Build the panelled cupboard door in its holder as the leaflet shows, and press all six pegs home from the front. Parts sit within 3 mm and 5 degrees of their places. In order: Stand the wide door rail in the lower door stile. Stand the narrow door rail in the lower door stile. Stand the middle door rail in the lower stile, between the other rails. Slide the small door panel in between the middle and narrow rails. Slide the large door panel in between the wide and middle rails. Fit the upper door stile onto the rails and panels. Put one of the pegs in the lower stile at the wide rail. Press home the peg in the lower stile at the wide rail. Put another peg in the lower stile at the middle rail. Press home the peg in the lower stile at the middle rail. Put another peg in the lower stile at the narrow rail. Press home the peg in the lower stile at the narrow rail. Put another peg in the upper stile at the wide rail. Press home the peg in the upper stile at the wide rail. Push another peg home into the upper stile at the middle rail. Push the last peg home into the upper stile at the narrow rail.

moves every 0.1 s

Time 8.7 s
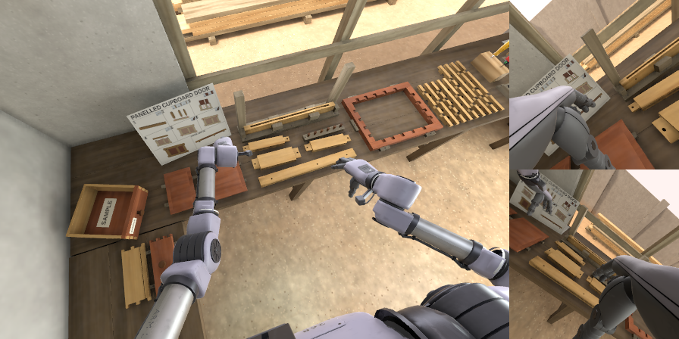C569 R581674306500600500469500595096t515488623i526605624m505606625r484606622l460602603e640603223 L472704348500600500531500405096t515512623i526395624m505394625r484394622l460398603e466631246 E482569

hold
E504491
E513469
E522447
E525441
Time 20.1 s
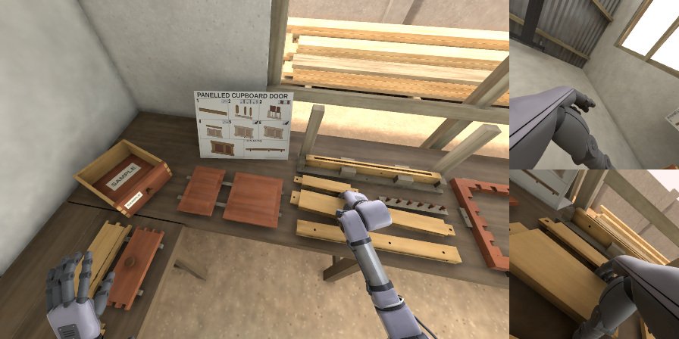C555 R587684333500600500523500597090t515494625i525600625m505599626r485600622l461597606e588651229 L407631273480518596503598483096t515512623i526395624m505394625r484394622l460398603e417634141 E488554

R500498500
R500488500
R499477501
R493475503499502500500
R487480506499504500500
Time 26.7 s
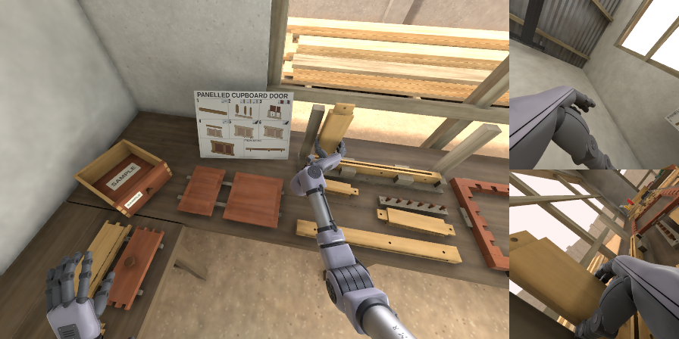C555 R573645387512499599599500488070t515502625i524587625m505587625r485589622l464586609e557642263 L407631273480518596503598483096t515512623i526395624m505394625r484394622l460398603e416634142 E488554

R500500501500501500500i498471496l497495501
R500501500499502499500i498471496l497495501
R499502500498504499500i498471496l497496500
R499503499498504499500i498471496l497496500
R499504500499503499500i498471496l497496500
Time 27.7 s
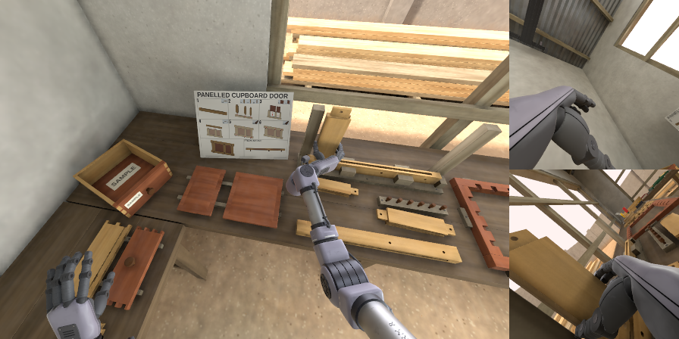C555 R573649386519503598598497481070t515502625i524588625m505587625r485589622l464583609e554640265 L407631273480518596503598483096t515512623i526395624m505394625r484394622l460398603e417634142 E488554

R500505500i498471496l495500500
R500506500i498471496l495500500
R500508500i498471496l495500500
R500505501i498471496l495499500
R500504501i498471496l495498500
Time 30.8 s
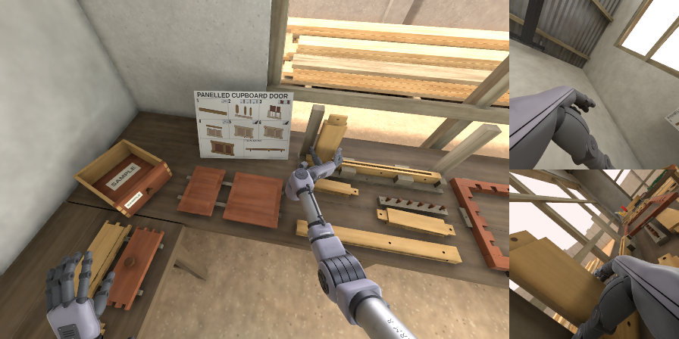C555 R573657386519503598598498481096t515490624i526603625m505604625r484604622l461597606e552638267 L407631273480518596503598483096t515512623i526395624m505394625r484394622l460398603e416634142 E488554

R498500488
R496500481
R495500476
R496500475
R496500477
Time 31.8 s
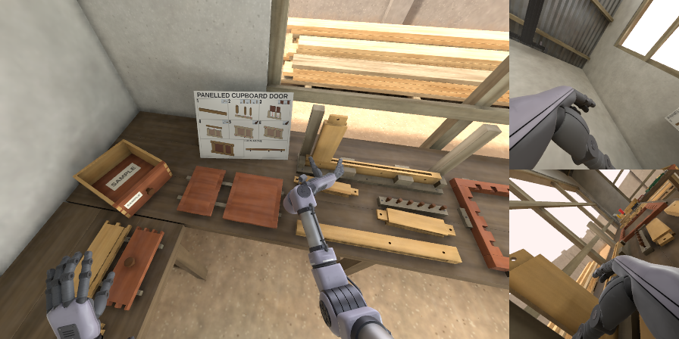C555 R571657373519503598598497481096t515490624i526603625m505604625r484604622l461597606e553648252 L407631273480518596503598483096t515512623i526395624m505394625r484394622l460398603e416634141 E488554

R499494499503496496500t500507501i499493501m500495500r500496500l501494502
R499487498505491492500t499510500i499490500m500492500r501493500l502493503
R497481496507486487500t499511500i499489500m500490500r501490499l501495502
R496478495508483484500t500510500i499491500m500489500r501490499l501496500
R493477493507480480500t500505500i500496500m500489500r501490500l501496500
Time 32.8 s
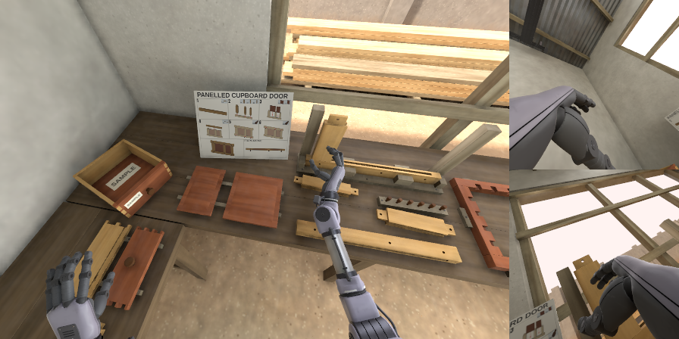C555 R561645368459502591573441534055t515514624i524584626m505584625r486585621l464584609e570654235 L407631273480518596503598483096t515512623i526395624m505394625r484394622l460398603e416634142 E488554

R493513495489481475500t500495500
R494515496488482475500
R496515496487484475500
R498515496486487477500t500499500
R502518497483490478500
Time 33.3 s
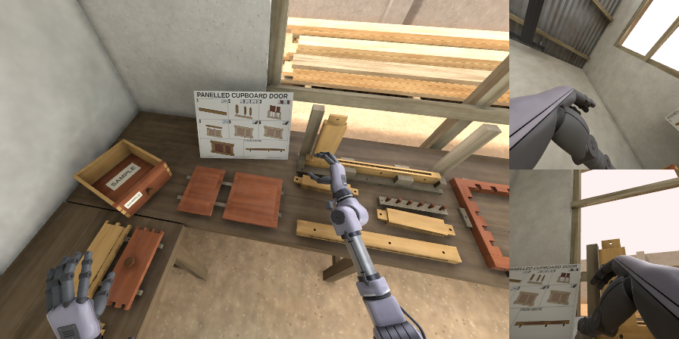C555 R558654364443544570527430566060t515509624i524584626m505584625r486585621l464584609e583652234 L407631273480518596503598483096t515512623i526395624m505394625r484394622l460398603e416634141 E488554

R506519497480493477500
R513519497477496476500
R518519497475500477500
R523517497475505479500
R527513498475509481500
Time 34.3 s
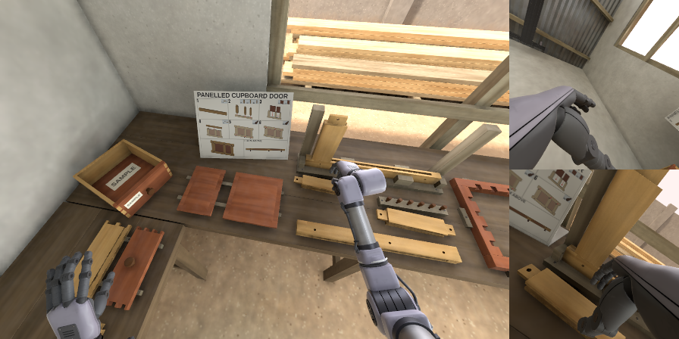C555 R582671360494599509517492598060t515510624i524584626m505584625r486585621l464584609e581645252 L407631273480518596503598483096t515512623i526395624m505394625r484394622l460398603e417634142 E488554

R514508498491509494500
R508506498495505497500
R503503499498502499500
hold
hold
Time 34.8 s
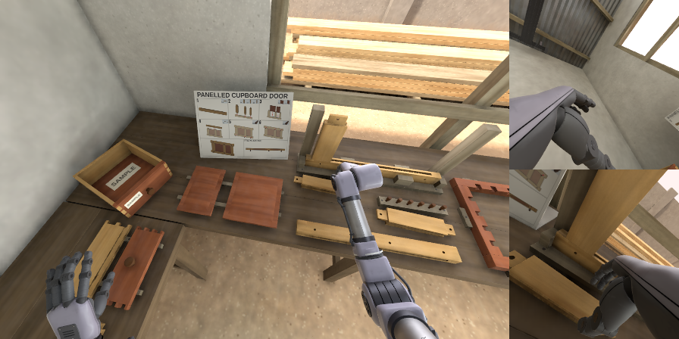C555 R586673359500600501526499597060t515510624i524584626m505584625r486585621l464584609e579644255 L407631273480518596503598483096t515512623i526395624m505394625r484394622l460398603e416634142 E488554

hold
hold
R500507500
R500514500
R500518500
R500518500
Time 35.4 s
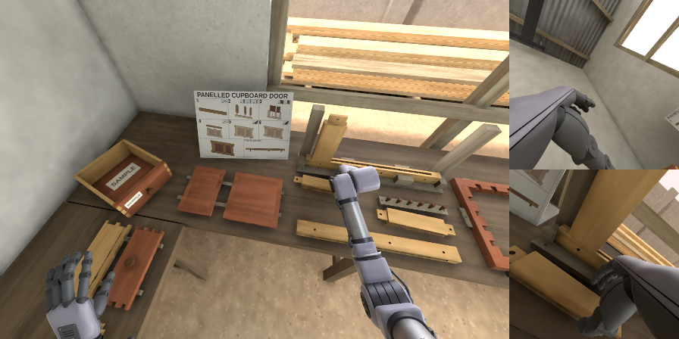C555 R586678359500600501526499597060t515510624i524584626m505584625r486585621l464584609e578645255 L407631273480518596503598483096t515512623i526395624m505394625r484394622l460398603e416634142 E488554

R500516500
R500512500
R500506500
hold
hold
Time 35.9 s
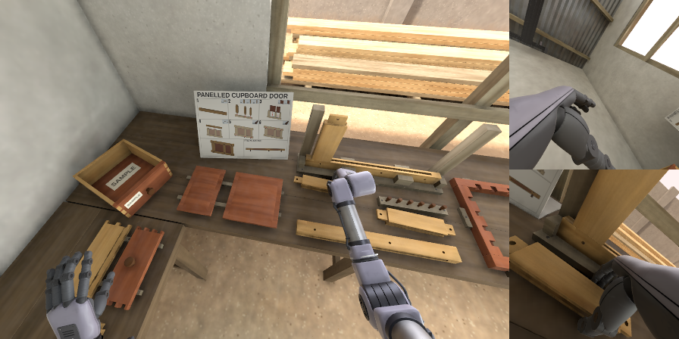C555 R586684359500600501526499597060t515510624i524584626m505584625r486585621l464584609e577645254 L407631273480518596503598483096t515512623i526395624m505394625r484394622l460398603e416634142 E488554

hold
Rt500503500i500498500m500496500r500496500l501496500
Rt500505500i500496500m500495500r500495500l501495500
Rm500495500r500495500l501495500
Rt500504500i500496500m500495500r500495500l501495500
Rt500504500i500495500m500495500r500495500l501495500
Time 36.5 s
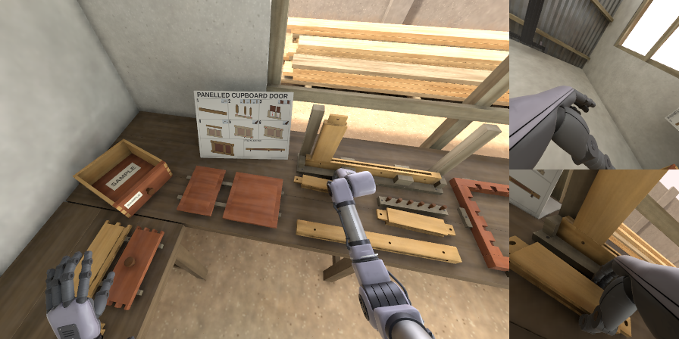C555 R586683359500600501526499597049t515515625i523580626m505578625r486578621l466577609e577645254 L407631273480518596503598483096t515512623i526395624m505394625r484394622l460398603e416634142 E488554

Rt500504500i500495500m500495500r500495500l501495500
Rt500499500i499494500m500499500r500495500l501495500
Ri499494500m500501500r500500501l501495500
Rt500510499i500495499m500497499r500499500
Rt502532492i499486496m500491497r500496499
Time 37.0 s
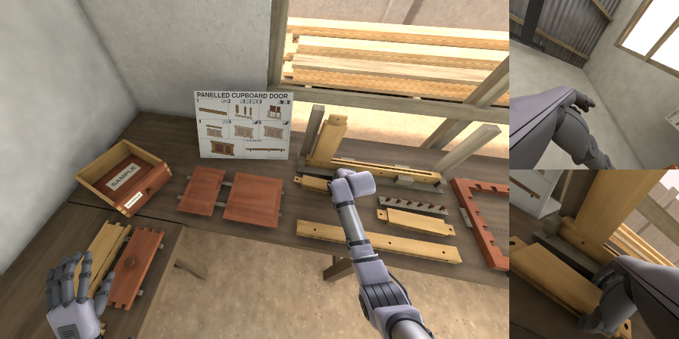C555 R586683359500600501526499597045t515515625i523574626m505575625r487575622l467571609e577645254 L407631273480518596503598483096t515512623i526395624m505394625r484394622l460398603e416634142 E488554

Rt505549482i498478493m500486496r501493498l500498500
Rt505551478i498473491m500486496r501493498l500497500
R500496500i498471490m500483495l500496500
R500489500i497470490r501492499l500496500
R501481500500500501500l500496500
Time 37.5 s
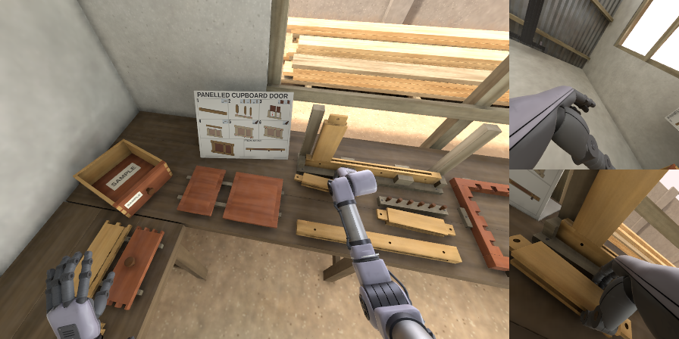C555 R586681358500600501526500597040t516520624i523575625m505575625r487574622l467571610e577645254 L407631273480518596503598483096t515512623i526395624m505394625r484394622l460398603e417634142 E488554

R503474500500499503500
R506472499500496507500
R510477499500492512500
R517479500502490515500
R524476504505490516500m500482494r501491498l500496499
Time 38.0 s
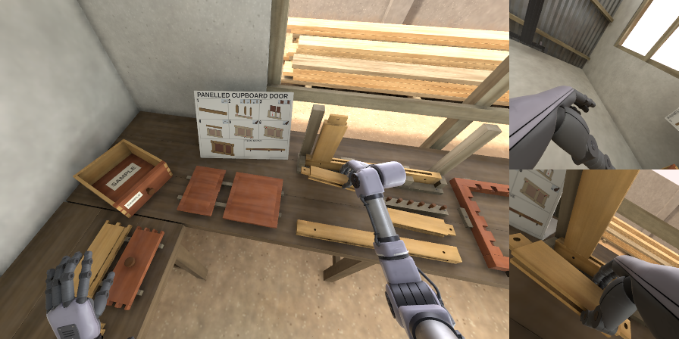C555 R591668358482598502514501599040t516520624i523575625m505575625r487574622l467570610e591640254 L407631273480518596503598483096t515512623i526395624m505394625r484394622l460398603e416634142 E488554

R531472508510492517500
R536470512513495518500
R541470515516500520500
R545471518519506521500
R547474518520512522500
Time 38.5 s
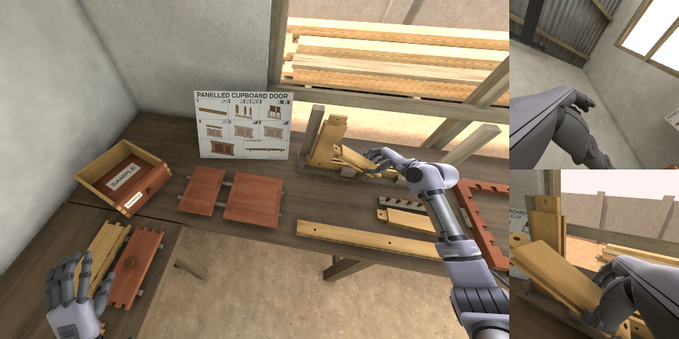C555 R610652367451583527516478596040t516520624i523575625m505575625r487574622l467568609e617625250 L407631273480518596503598483096t515512623i526395624m505394625r484394622l460398603e416634142 E488554

R546478517519516523500
R545482516518519523500
R543486514518521522500
R541490511517523520500l499498500
R540493509515523519500l499498500
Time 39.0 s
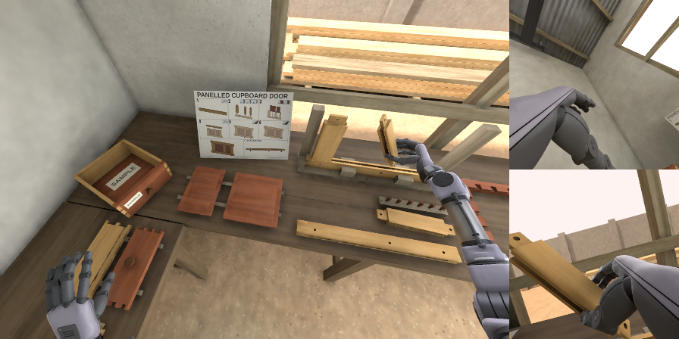C555 R632643375443545569560465572040t515520624i523575625m505575625r487574622l467568609e623620247 L407631273480518596503598483096t515512623i526395624m505394625r484394622l460398603e416634142 E488554

R536496506513522518500l499498500
R530498504510519515500l499498500
R522500501508515511500l499498500
R521500501508515510500l499498500
R527500500510519513500l499498500
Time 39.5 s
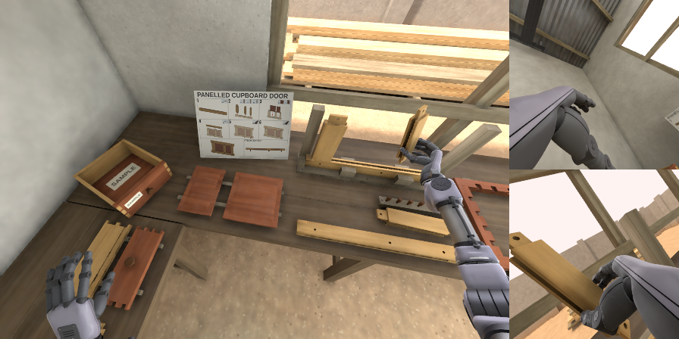C555 R648640377462518591587472541040t515520624i523575625m505575625r487574622l467568609e621622248 L407631273480518596503598483096t515512623i526395624m505394625r484394622l460398603e417634142 E488554

R533500498511524515500l499498500
R537502493509526515500l499498500
R537503490508526514500l498498500
R535505487506524511500l498498500
R532506486503522509500l498498500
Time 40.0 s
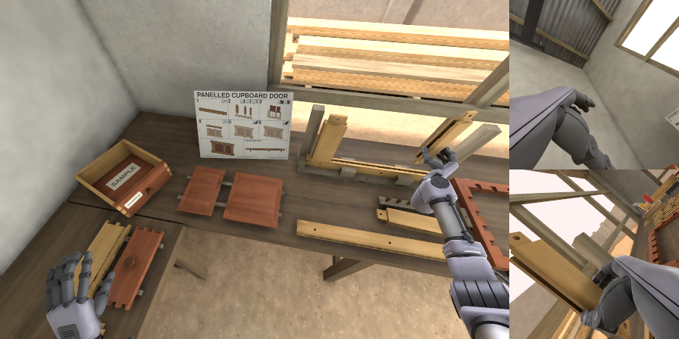C555 R669642372505499600600493495040t515520624i523575625m505575625r487575622l467568609e617623252 L407631273480518596503598483096t515512623i526395624m505394625r484394622l460398603e417634142 E488554

R527506486501518506500l498498500
R523506487501514504500l498498500
R517506489500511503500r501490497l498498500
R512504491500508503500l498498500
R507502495500504501500l498498500
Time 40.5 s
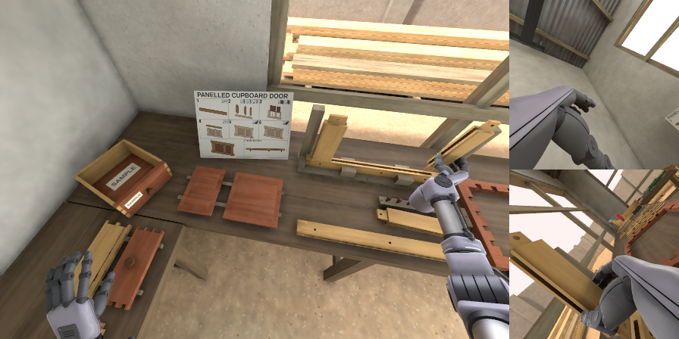C555 R680645366527499596596500473040t515520624i523575625m505575625r487574622l467568609e616623255 L407631273480518596503598483096t515512623i526395624m505394625r484394622l460398603e417634142 E488554

Rr501491498l498498500
Rl498498500
Rl498498500
Rl498498500
R500501500498500500500l497498500
R500502500497500499500m500481494l497498500
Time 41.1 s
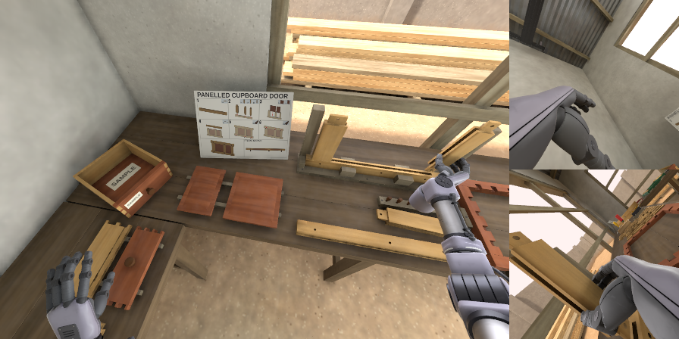C555 R680645366527501596596499473040t515520624i523575625m505575625r487575622l467568609e616622255 L407631273480518596503598483096t515512623i526395624m505394625r484394622l460398603e417634142 E488554

R501503500497500499500l497498500
R501504500497500499500l497498500
R501504500498500499500l497498500
R500504500498500499500l497498500
R500504500m500481493l497498500
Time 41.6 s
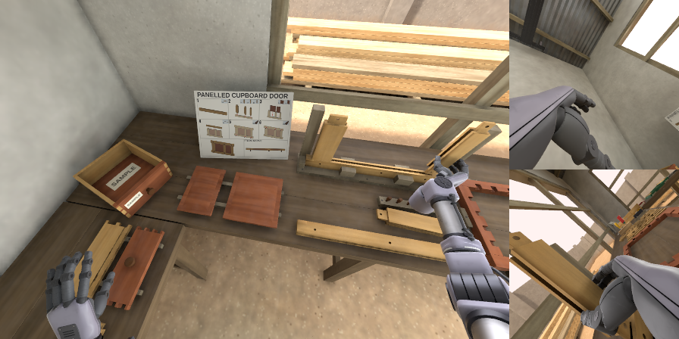C555 R680648366527505596596496473040t515520624i523575625m505575626r487575622l467568609e615623255 L407631273480518596503598483096t515512623i526395624m505394625r484394622l460398603e417634142 E488554

R500505500l497498500
R500506500l497498500
R500505501l497498500
R500505500l497498500
R500505500l497498500
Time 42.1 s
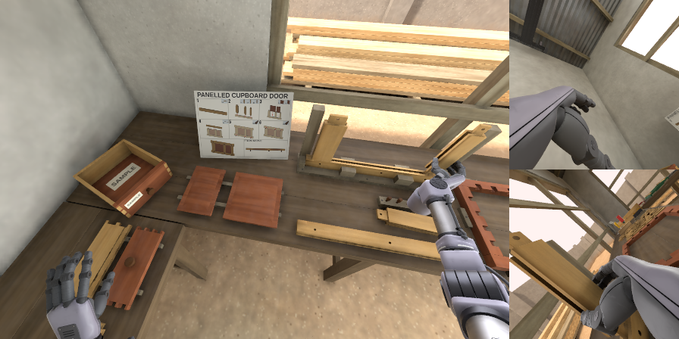C555 R680651365527505596596496473040t515520624i523575625m505575625r487575622l467568609e613623257 L407631273480518596503598483096t515512623i526395624m505394625r484394622l460398603e417634142 E488554

R500506500l496498500
R500505501l496498500
R500505500l496498500
R500506500r501490497l496498500
R500505500l496498500
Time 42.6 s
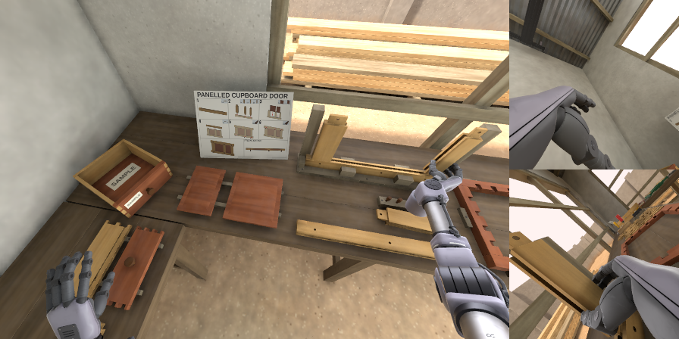C555 R680654366527505596596496473040t515520624i523575625m505575625r487575622l467568609e611624259 L407631273480518596503598483096t515512623i526395624m505394625r484394622l460398603e417634142 E488554

R500505501l496498500
R500505501l496498500
R500506500r501491498l496498500
R500505500l496498500
R500505500l496498500
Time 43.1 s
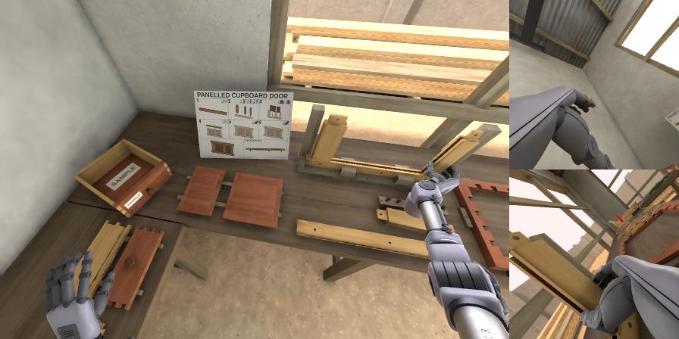C555 R680657366527505596596496473040t515520624i523575625m505575625r487575622l467568609e609623261 L407631273480518596503598483096t515512623i526395624m505394625r484394622l460398603e417634142 E488554

R500503500l496498500
Rl495498500
R500501500l495498500
Rl495498500
Rl495498500
R500500500l495498500
Rl495498500
Rl495498500
Rl495498500
Rl495498500
Rl495498500
Rl495499500
Rl494499500
Rl494499500
Rt502526493i499484497m500490497r500495499l497499500
Rt501500500i500499500m500499500r500499500
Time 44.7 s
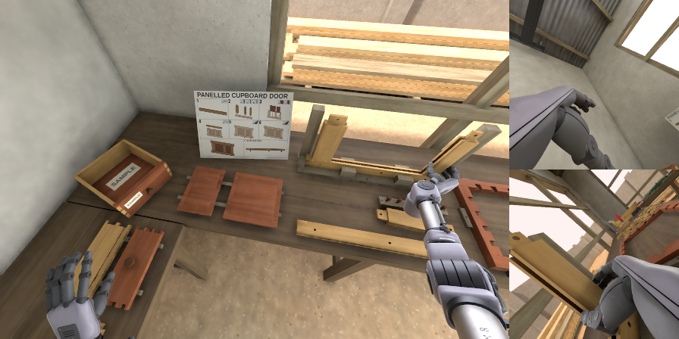C555 R680657366527505596596496473040t515519624i523575625m505575626r487575622l467568609e608623262 L407631273480518596503598483096t515512623i526395624m505394625r484394622l460398603e417634142 E488554

Rt500499500i500501500m500501500r500501500l500501500
Rr500501500
Rt500501500i500501500m500501500r500501500l500502500
Rt500501500i500501500m500501500r500501500l500502500
Rt500497500i500504500m500505500r500505500l499505500
Rt500492500i501508500m500508500r499508500l497512501
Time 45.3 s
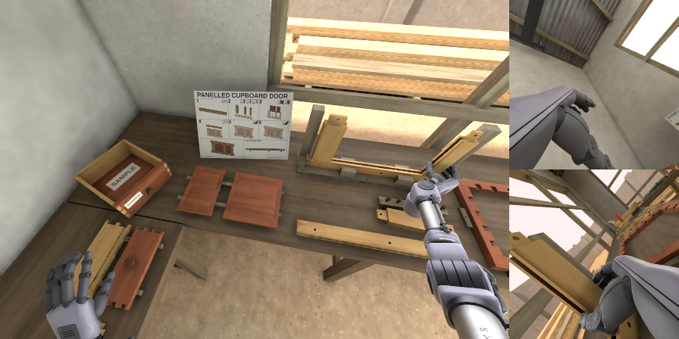C555 R680657366527505596596496473047t516516624i523578626m505578626r486578622l467571609e608623262 L407631273480518596503598483096t515512623i526395624m505394625r484394622l460398603e416634142 E488554

Rt499488500i501510500m500510500r499510500l498512501
Ri501509499m500509499r499509500l498510501
Rt500495500m500505499r500505500l498508500
Ri500501500m500501500
R500500497
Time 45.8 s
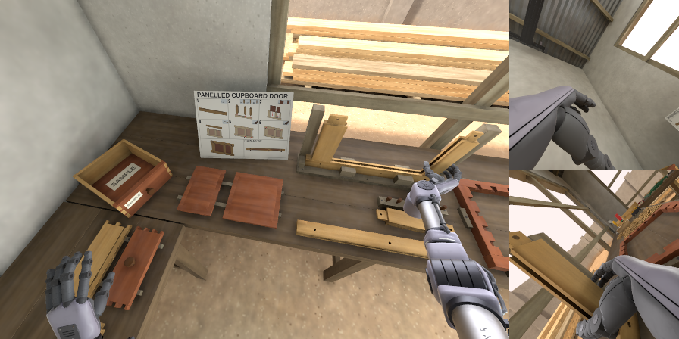C555 R680657366527505596596496473070t515505624i524590625m505589625r485589622l463588609e608623262 L407631273480518596503598483096t515512623i526395624m505394625r484394622l460398603e416634142 E488554

R499501493
R498501485t500501500i500499500
R497500477
R497496469
R498491466501499500500
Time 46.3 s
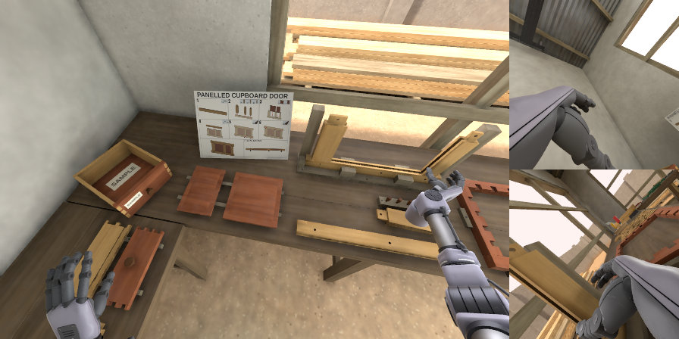C555 R679657356528505596596496472068t515505624i524588625m505589626r485589622l464587610e617627247 L407631273480518596503598483096t515512623i526395624m505394625r484394622l460398603e416634142 E488554

R500485468
R502481475
R502484484
R501492494
R500498499500500500500
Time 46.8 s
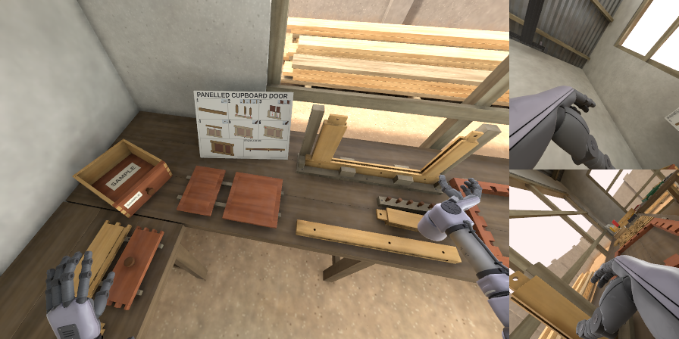C555 R679650345527504596596496473068t515505624i524588625m505589626r485589622l464587610e629619233 L407631273480518596503598483096t515512623i526395624m505394625r484394622l460398603e416634142 E488554

hold
hold
B500499495
B499497482
B497493464
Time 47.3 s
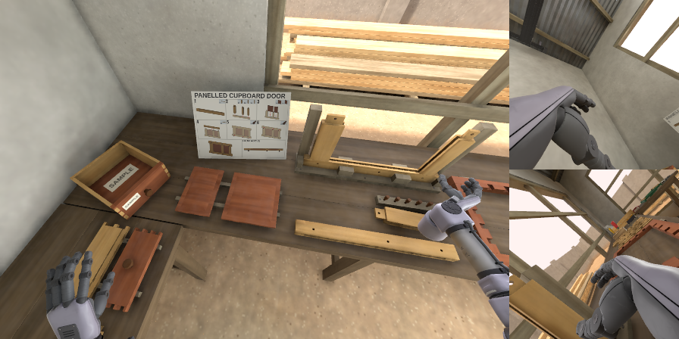C555 R679650345527504596596496473068t515505624i524588625m505588626r485589622l464587610e629619233 L407631273480518596503598483096t515512623i526395624m505394625r484394622l460398603e417634141 E488554

B496490449
B496489441
B496489439
B496490445
B497493459
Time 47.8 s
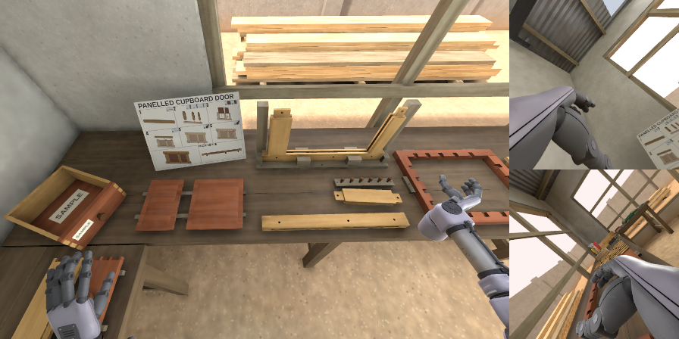C555 R679650345527504596596496473068t515505624i524588625m505588626r485589622l464587610e629619233 L407631273480518596503598483096t515512623i526395624m505394625r484394622l460398603e417634142 E488554

B498496476
hold
hold
hold
hold
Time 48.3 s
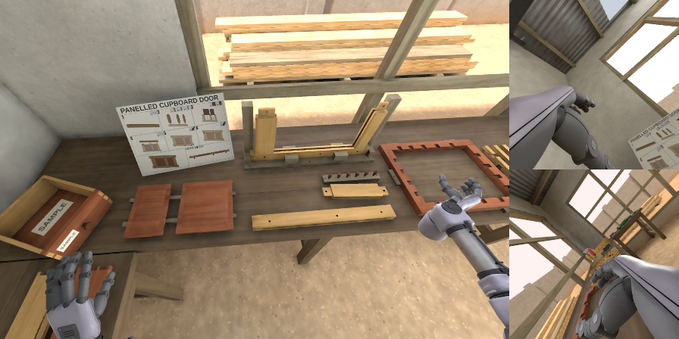C555 R679650345527504596596496473068t515505624i524588625m505588626r485589622l464587610e629619233 L407631273480518596503598483096t515512623i526395624m505394625r484394622l460398603e417634142 E488554

hold
hold
hold
R495502505498494496500t500499500i500501500m500501500r500501500l499502499
R490503510495488492500
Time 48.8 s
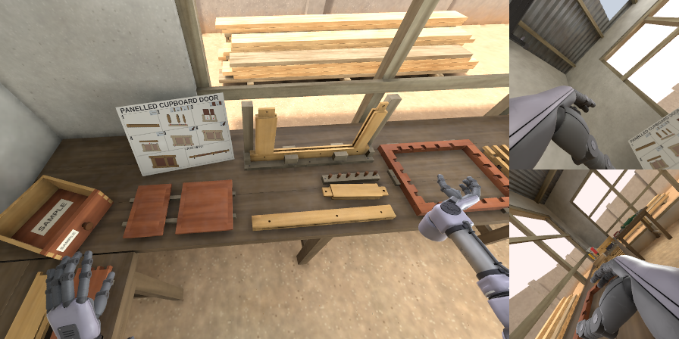C555 R677650346522505597597492479069t515505624i524589625m505589626r485589622l464587610e629619233 L407631273480518596503598483096t515512623i526395624m505394625r484394622l460398603e416634141 E488554

R485505513492483489500
R481506515490479486500
R476508516488476484500
R472509516486475483500
R471510514485475483500
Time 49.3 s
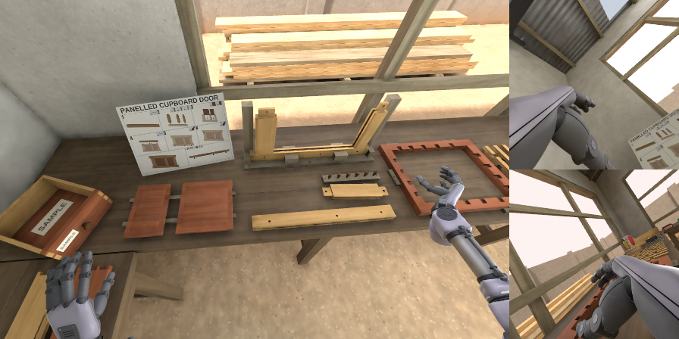C555 R664655355485526595591466524070t515505624i524589625m505589626r485590622l464586610e629620232 L407631273480518596503598483096t515512623i526395624m505394625r484394622l460398603e416634142 E488554

R470510513484474482500
R469510511483475481500
R468510509483475481500
R469509506482476481500
R468510504481477481500
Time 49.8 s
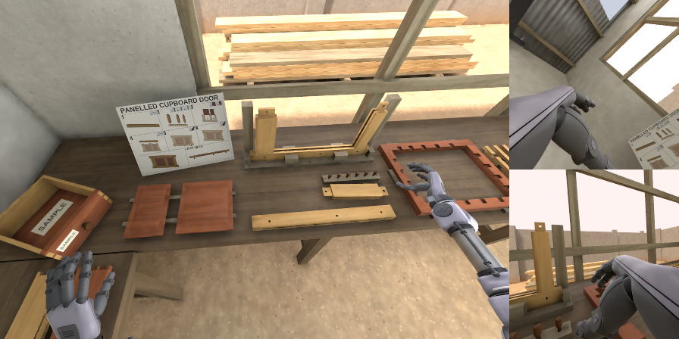C555 R646662358462563568554456572070t515505624i524589625m505589626r485590622l464586610e629619234 L407631273480518596503598483096t515512623i526395624m505394625r484394622l460398603e417634142 E488554

R468509502481479481500
R465509500480479480500
R466510497480480479500
R467509495480482479500
R469508495480487480500
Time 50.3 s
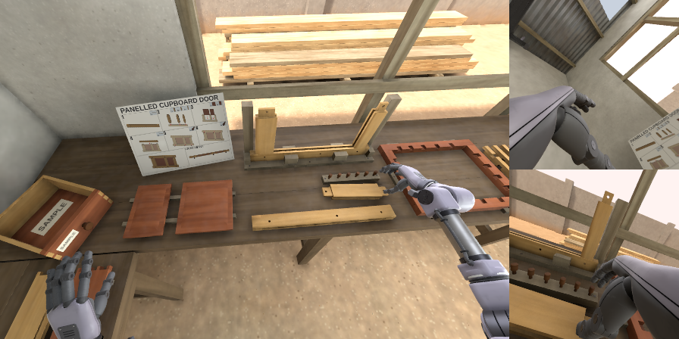C555 R629669356475593526510476597070t515505624i524589625m505589626r485590622l464586610e625622239 L407631273480518596503598483096t515512623i526395624m505394625r484394622l460398603e417634142 E488554

R471508495482490481500
R473509496485494484500
R477509498488497488500
R481507501492499491500
R486505502495500493500
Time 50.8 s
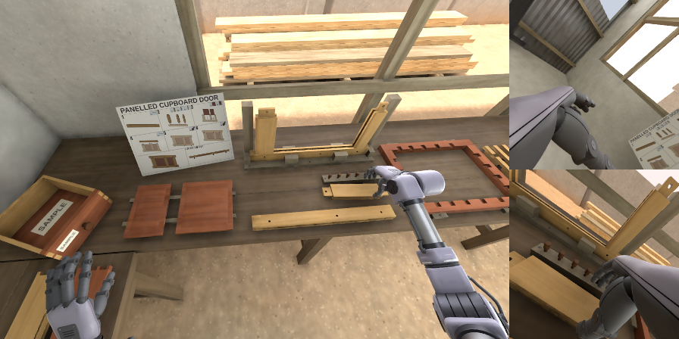C555 R617673354498600502500498600070t515505624i524589625m505589626r485590622l464586610e611632248 L407631273480518596503598483096t515512623i526395624m505394625r484394622l460398603e417634141 E488554

R492503501497500496500
hold
hold
hold
R500507500
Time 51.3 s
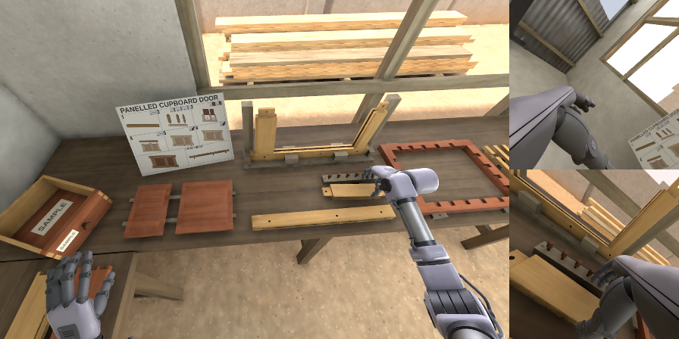C555 R616674354500600501499499600070t515505624i524589625m505589626r485590622l464586610e608633249 L407631273480518596503598483096t515512623i526395624m505394625r484394622l460398603e417634142 E488554

R500514500
R500517500
R500517500
R500515500
R500512500
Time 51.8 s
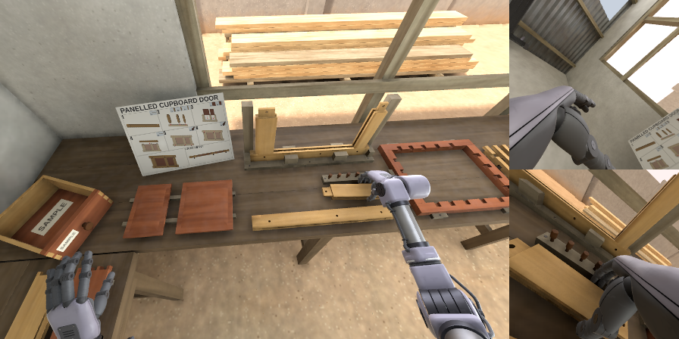C555 R616682354500600500499500600070t515505624i524589625m505589626r485590622l464586610e605635249 L407631273480518596503598483096t515512623i526395624m505394625r484394622l460398603e417634142 E488554

R500507500
hold
hold
Rt500503500i500498500m500498500r500499500l500501499
Rt500507500i500495500m500495500r500496500l500498499
hold
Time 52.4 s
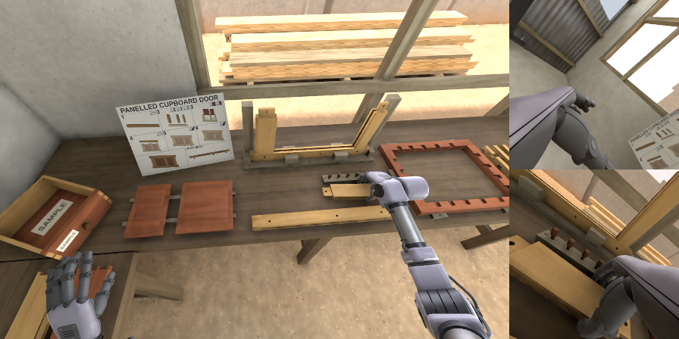C555 R616683354500600501500499600062t515509624i524586625m505586626r486587622l464583610e604636249 L407631273480518596503598483096t515512623i526395624m505394625r484394622l460398603e416634141 E488554

Rt500506500i500495500m500495500r500496500
Rt500505500i500495500m500495500r500496500l500498499
Rt500500501i500495500m500495500r500495500l501495500
Rt500499500i500495500m500495500r500495500l501494500
Ri500501500m500495500r500495500l501494500
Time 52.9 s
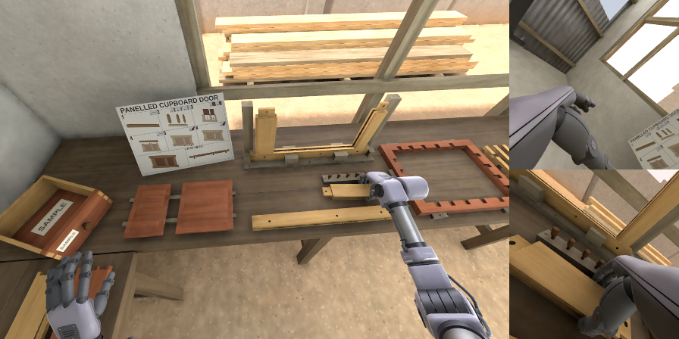C555 R616683354500600500499500600054t515510625i523580625m505579626r486582622l465579609e604636250 L407631273480518596503598483096t515512623i526395624m505394625r484394622l460398603e417634141 E488554

Ri500502500m500495500r500495500l501494500
Ri500499500m500499500r501494499l500499500
Rt501522498i499488499m500496499r500498499l500499500
Rt503543490i498478496m500491497r500495499l500498500
R500498501t505554481i498473493m500486495r501492499l500496500
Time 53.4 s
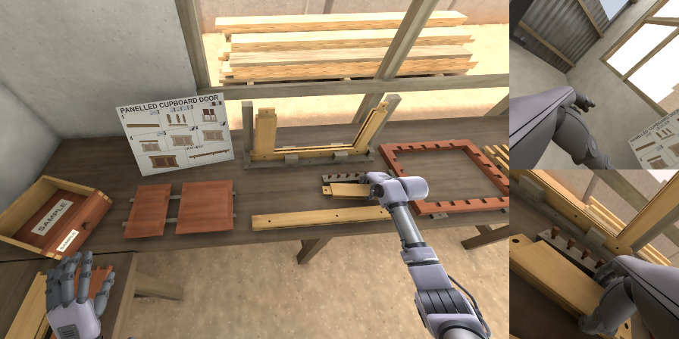C555 R616683354500600500499500600048t516514624i523578625m505577625r486579622l466576609e604636250 L407631273480518596503598483096t515512623i526395624m505394625r484394622l460398603e416634142 E488554

R500492501t504550482m500485495l500495500
R500485501t504551480i498470491m500481494r501491498l500495500
R500476502501499501500r501490498
R499469506502499502500t504550480l500495500
R494464516507497503500
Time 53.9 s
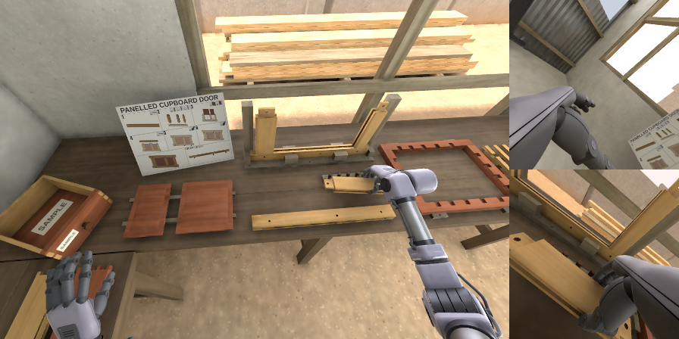C555 R615672356498600503498497600048t516514624i523577625m505577625r486578622l466575609e607633250 L407631273480518596503598483096t515512623i526395624m505394625r484394622l460398603e416634142 E488554

R487464526512495505500
R480467533516494510500
R474472536518495514500
R470477536519497518500
R468481535519499521500
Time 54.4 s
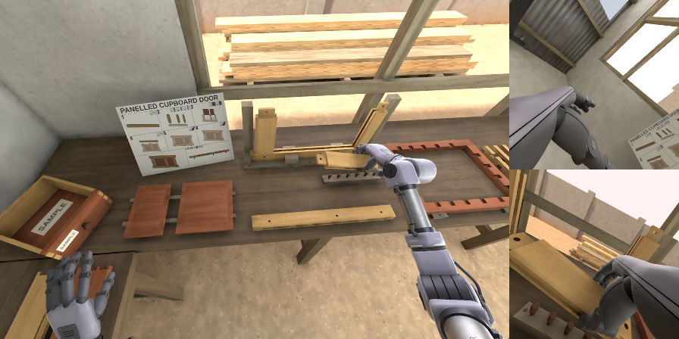C555 R604658373479593529494469595048t516514624i523577625m505577625r486578622l466575609e605631256 L407631273480518596503598483096t515512623i526395624m505394625r484394622l460398603e417634141 E488554

R467483535520502524500
R469484533521506526500
R473486529519509526500
R477487525518511526500
R482487523516514526500
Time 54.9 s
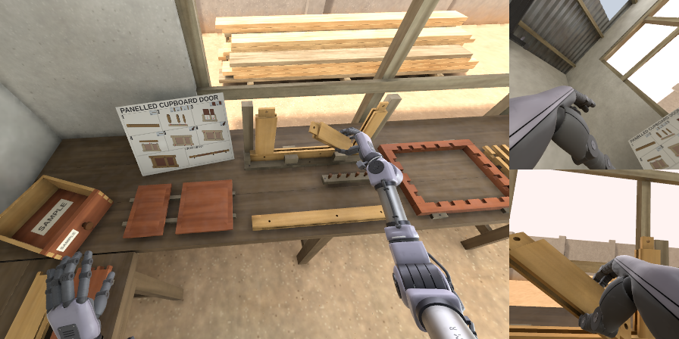C555 R586647392448555565529440574048t516514624i523577625m505577625r486578622l466575609e595633262 L407631273480518596503598483096t515512623i526395624m505394625r484394622l460398603e417634142 E488554

R486487521515516526500
R488489517513517526500
R491492513510518526500t503551480i498472492l500495500
R491494511509519526500
R491497509507518525500
